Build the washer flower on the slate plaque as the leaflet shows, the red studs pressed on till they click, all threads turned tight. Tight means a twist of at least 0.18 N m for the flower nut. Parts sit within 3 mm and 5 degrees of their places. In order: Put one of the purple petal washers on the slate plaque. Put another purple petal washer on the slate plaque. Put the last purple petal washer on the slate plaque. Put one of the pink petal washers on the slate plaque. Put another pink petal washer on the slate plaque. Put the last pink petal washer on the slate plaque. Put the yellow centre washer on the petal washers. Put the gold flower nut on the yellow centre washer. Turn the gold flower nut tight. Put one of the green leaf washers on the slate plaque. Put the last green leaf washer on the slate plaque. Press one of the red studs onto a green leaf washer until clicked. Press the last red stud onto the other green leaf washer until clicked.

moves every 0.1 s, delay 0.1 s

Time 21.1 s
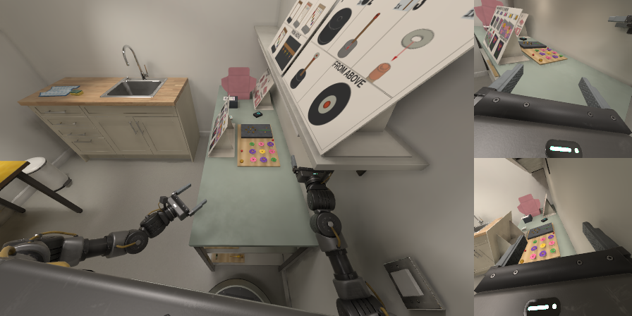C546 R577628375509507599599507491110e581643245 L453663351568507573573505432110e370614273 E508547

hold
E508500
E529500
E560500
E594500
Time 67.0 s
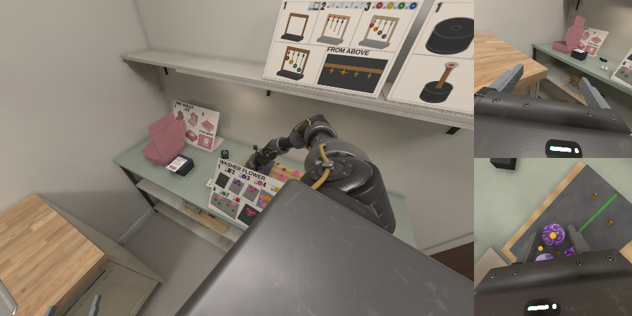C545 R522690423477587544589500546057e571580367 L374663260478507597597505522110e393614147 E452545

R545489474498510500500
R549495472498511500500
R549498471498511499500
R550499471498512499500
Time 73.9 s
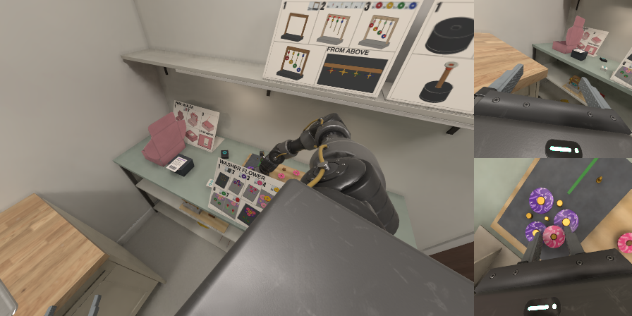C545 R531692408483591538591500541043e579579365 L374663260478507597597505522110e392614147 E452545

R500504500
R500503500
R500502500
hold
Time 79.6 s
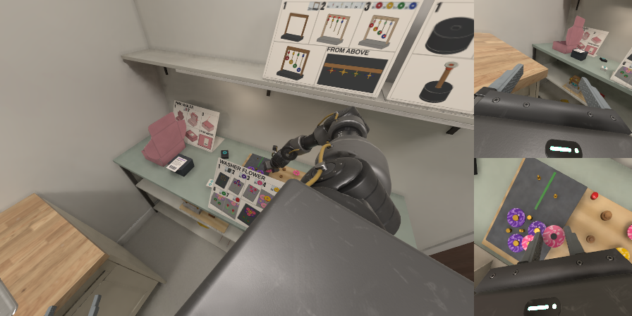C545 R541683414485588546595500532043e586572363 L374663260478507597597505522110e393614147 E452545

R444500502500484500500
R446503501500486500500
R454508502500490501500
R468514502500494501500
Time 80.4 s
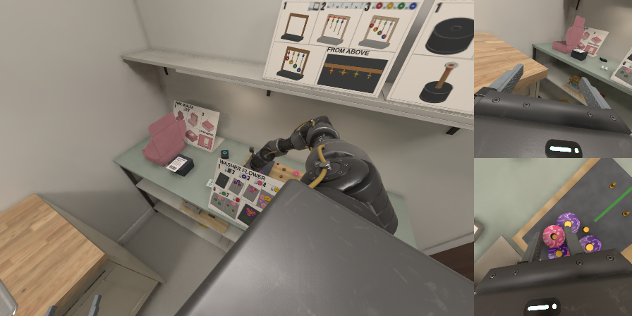C545 R516690415475588541586500551043e572582367 L374664260478507597597505522110e393614147 E452545

R500503500
hold
R500500500
hold
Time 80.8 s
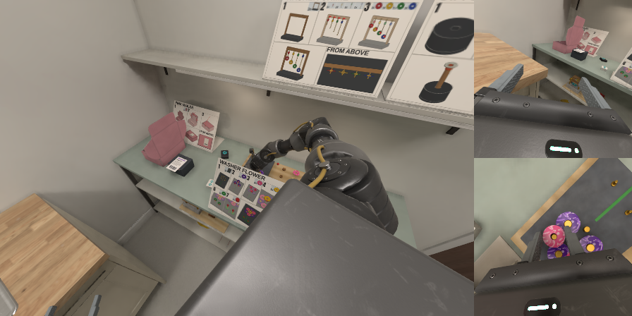C545 R516691416475588541586500551043e571583367 L374663260478507597597505522110e393614147 E452545

hold
hold
R500502499
R500503499
R500504499
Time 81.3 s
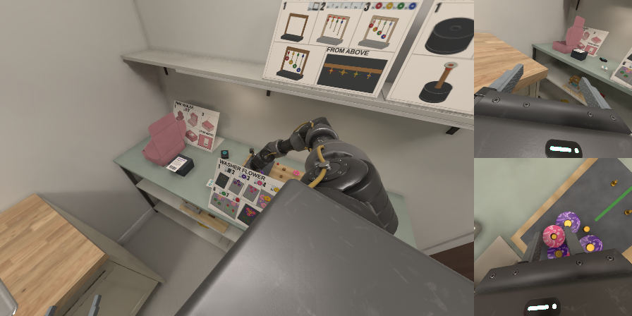C545 R516691415475588542586500551043e571583367 L374663260478507597597505522110e393614147 E452545

R501504500
R501504500
R500504500
hold
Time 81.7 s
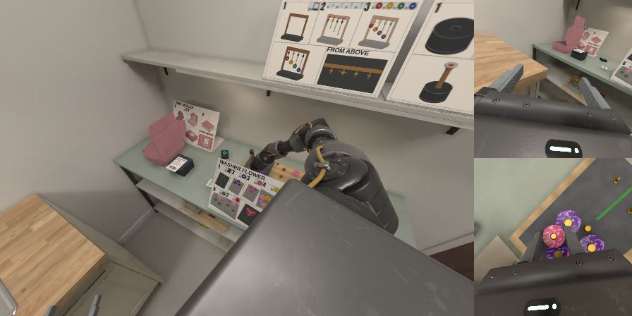C545 R516693415475588541586500551043e570585366 L374663260478507597597505522110e393614147 E452545

hold
hold
R500500500500500500510
R500500500500500500508
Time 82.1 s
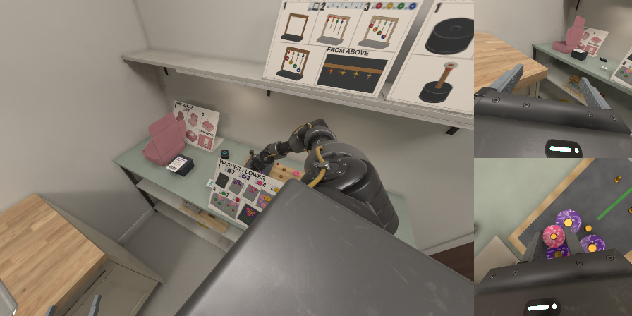C545 R516694415475588542586500551043e570585366 L374663260478507597597505522110e393614147 E452545

hold
hold
R500496500
R501489500
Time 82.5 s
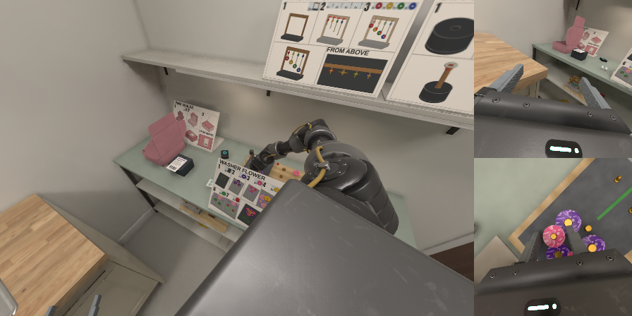C545 R516694415475588542586500551051e570585366 L374663260478507597597505522110e393614147 E452545

R509481501500502500500
R524477501500505500500
R539480501500508500500
R551487502500510500500
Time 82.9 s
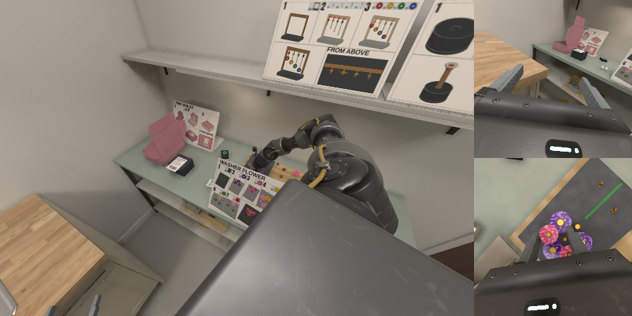C545 R522686416477587543588500547051e575580366 L374664260478507597597505522110e393614147 E452545

R557493503500512500500
R558496504500513500500
R557498503500513500500
R558499503501514500500
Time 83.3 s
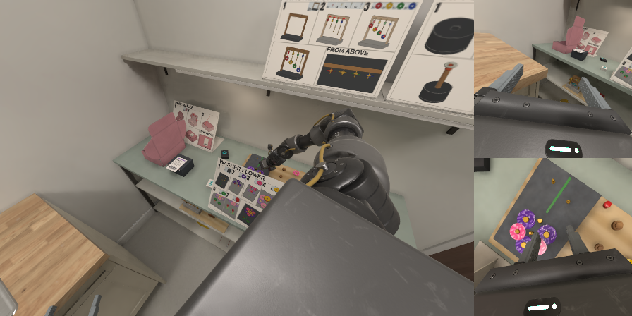C545 R544684417485587546595500532051e585573363 L374663260478507597597505522110e392614147 E452545

R559499502501514500500
R558499503501514500500
R558500503500513500500
R558501503500513500500
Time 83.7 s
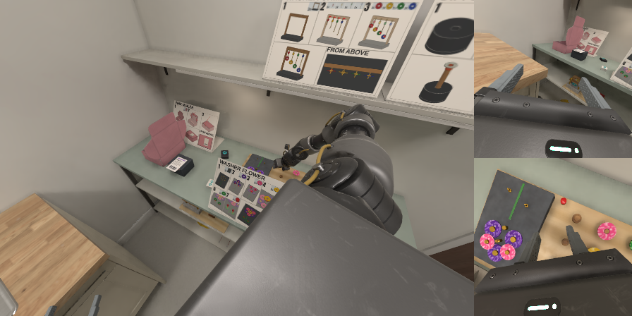C545 R567683418493587549599500513051e592569360 L374663260478507597597505522110e392614148 E452545

R557502502500511500500
R556504502501510500500
R548509502501507499500
R533515501
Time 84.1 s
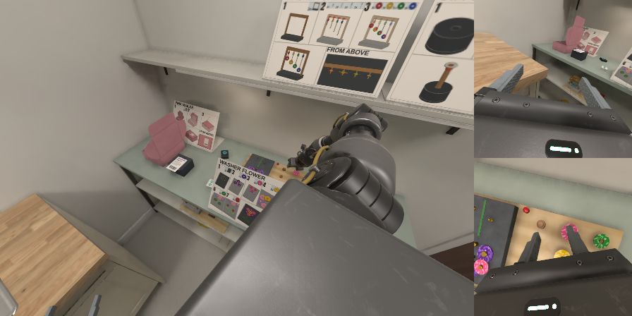C545 R590685419501587550600500498051e596567358 L374663260478507597597505522110e393614147 E452545

R518518500500501500500
R508516500
R502510500
R499506499
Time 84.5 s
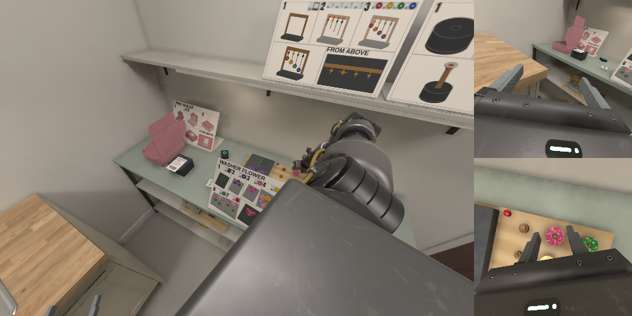C545 R596691419501587550600500497051e594573357 L374663260478507597597505522110e392614147 E452545

R499502500
R499501500
hold
hold
R500505500
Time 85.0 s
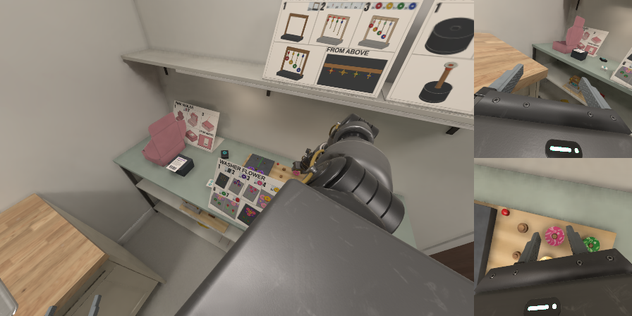C545 R596692419502587550600500497051e594575357 L374663260478507597597505522110e393614147 E452545

R500510500e493509502
R500512500
R499510501
R500508500
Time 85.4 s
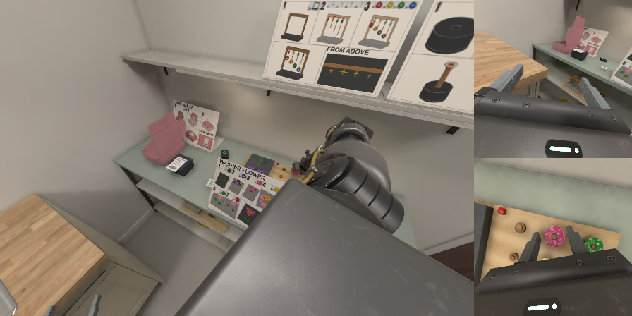C545 R596695420502587550600500497051e592578358 L374663260478507597597505522110e392614147 E452545

R500506500
hold
hold
hold
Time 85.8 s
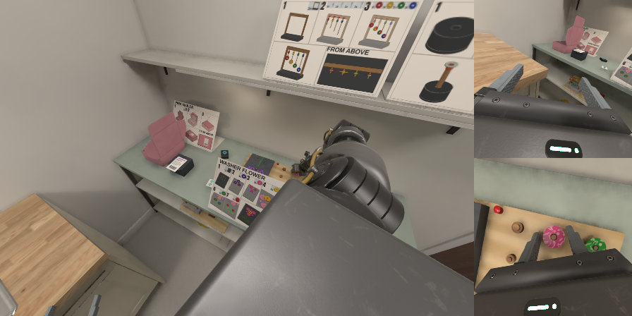C545 R596698420502587550600500497051e590580358 L374663260478507597597505522110e392614147 E452545

R500500500500500500486
hold
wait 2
R500499500
R500495500
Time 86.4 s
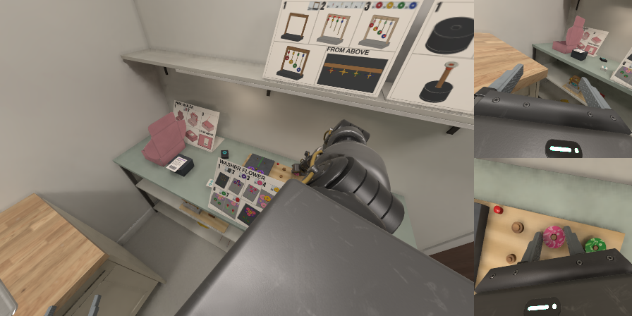C545 R596698420502587550600500497043e590580357 L374663260478507597597505522110e392614147 E452545

R500491500
R499485499
R497481500
R486477501500497500500
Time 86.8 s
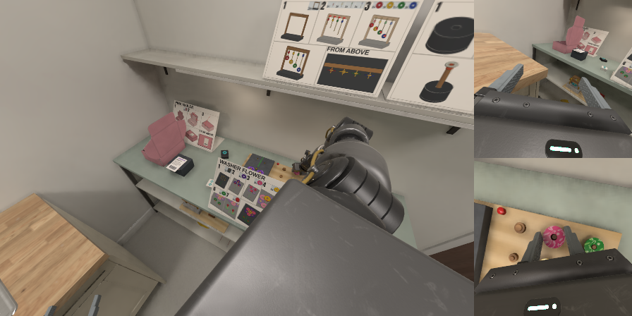C545 R596694419502587550600500497043e592577358 L374663260478507597597505522110e392614147 E452545

R473476502500494500500
R459480503499491500500
R449486504499489500500
R443493505500487500500
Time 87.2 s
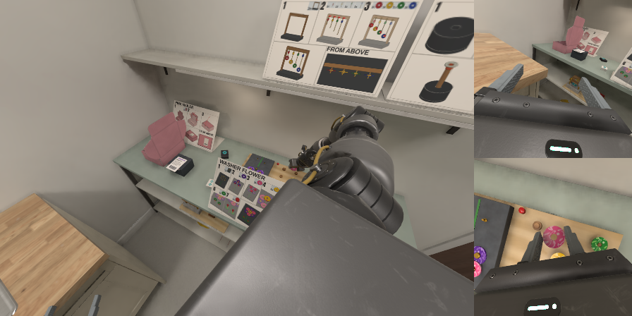C545 R587686420499587550600500503043e594569358 L374663260478507597597505522110e392614147 E452545

R442496505500487500500
R442498504500487500500
R443497504500487501500
R443498504500487501500
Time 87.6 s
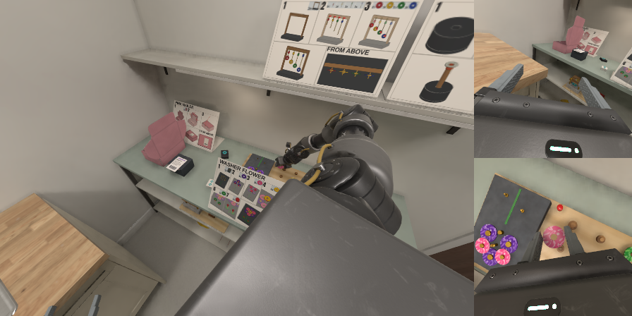C545 R564683422490587549598499521043e591569360 L374663260478507597597505522110e392614147 E452545

R442499504500488500500
R443502504500489500500
R448505504500491500500e473513511
R462512503
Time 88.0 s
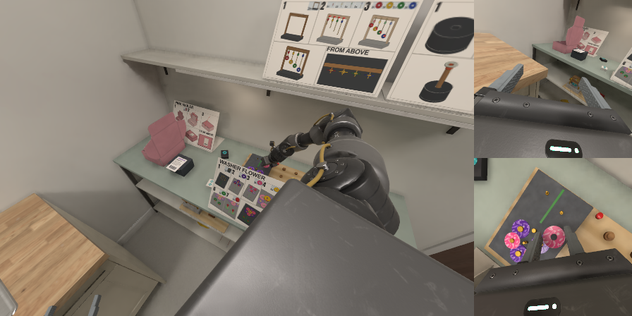C545 R541683423482587546593500537043e584574364 L374663260478507597597505522110e392614147 E452545

R475516502500498500500
R489516500
R496512500
R500507500
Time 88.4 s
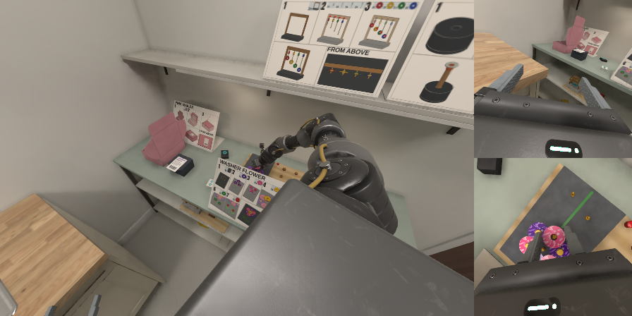C545 R530689424480587545591500541043e575580366 L374663260478507597597505522110e393614147 E452545

R501505500
hold
hold
hold
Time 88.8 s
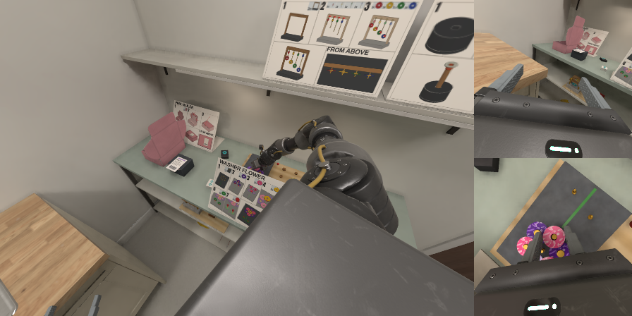C545 R530691424479587545591500541043e574582366 L374663260478507597597505522110e392614147 E452545

hold
R500501500
R500503500
R500504500
R500504500
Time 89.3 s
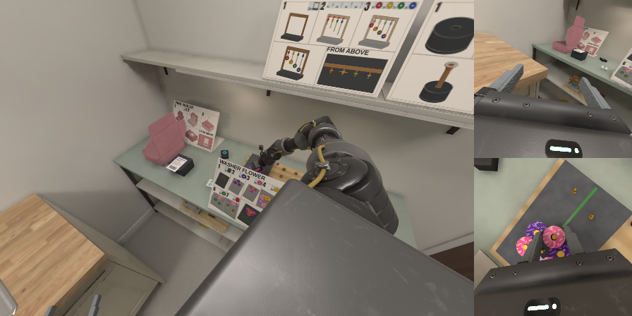C545 R530692424479587545591500541043e573582366 L374663260478507597597505522110e392614147 E452545

R500504500
R500503500
R500502500
hold
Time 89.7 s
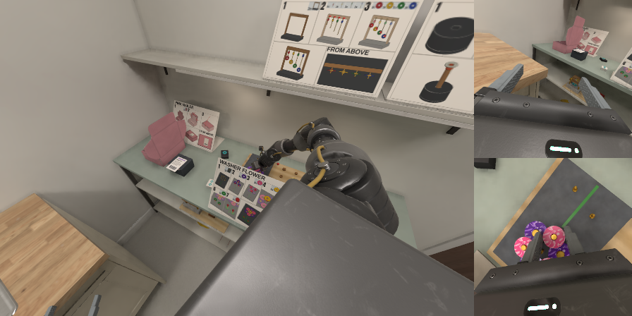C545 R530694424479587545591500541043e573583366 L374663260478507597597505522110e392614147 E452545

hold
R500500500500500500510
R500500500500500500508
hold
hold
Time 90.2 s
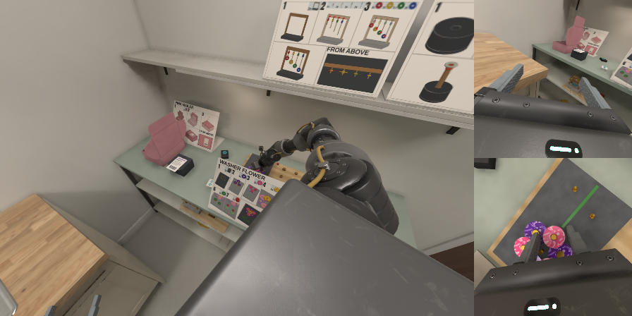C545 R530694424479587545591500541051e573584366 L374663260478507597597505522110e392614147 E452545

R500496499
R501488499
R510480497500503500500
R525477492500507500500
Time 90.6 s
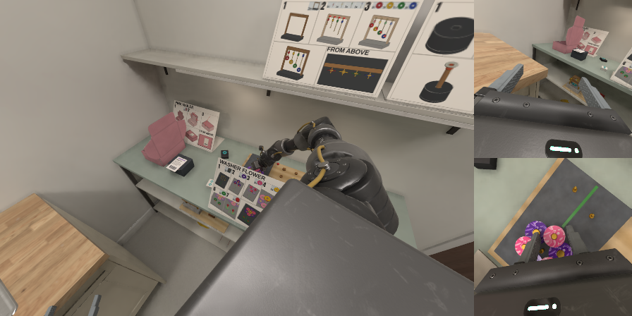C545 R530691424480587545591500541051e576580366 L374663260478507597597505522110e393614147 E452545

R540480486499512500500
R551487482499514500500
R556493480499516500500
R557498479499517500500
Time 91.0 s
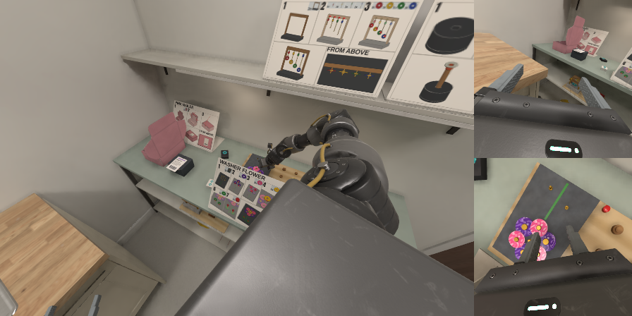C545 R544684420486587547596500528051e585573363 L374663260478507597597505522110e392614147 E452545

R557499480499518500500
R558500480499517499500
R557501479499516499500
R557504479500515500500
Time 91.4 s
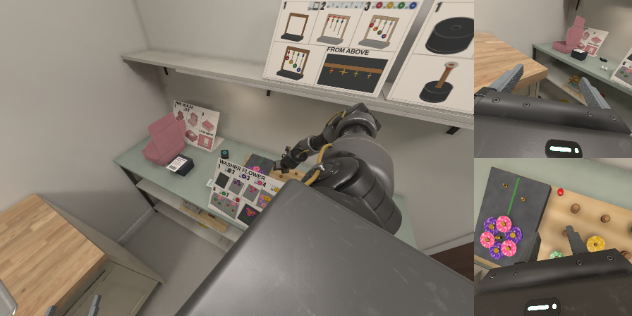C545 R566683412498588548600500505051e594567359 L374663260478507597597505522110e392614147 E452545

R549509482500512500500
R538515487500508500500
R521518492
R509516496
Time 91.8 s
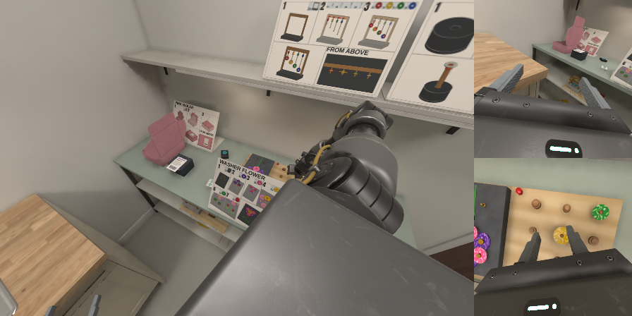C545 R586687405506588548599500488051e597565357 L374663260478507597597505522110e392614148 E452545

R502512499
R500507500
hold
R500501499
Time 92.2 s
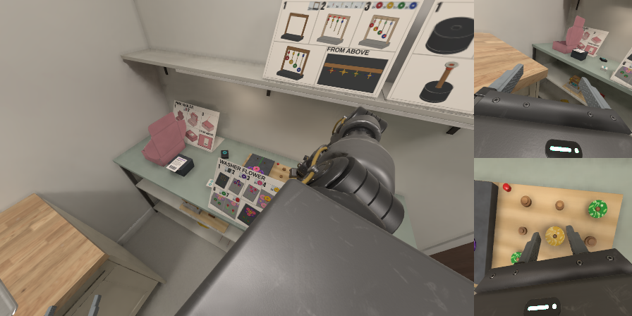C545 R588692404506588548599500487051e596569357 L374663260478507597597505522110e392614147 E452545

hold
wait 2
R500505500
R500510500
R500512500
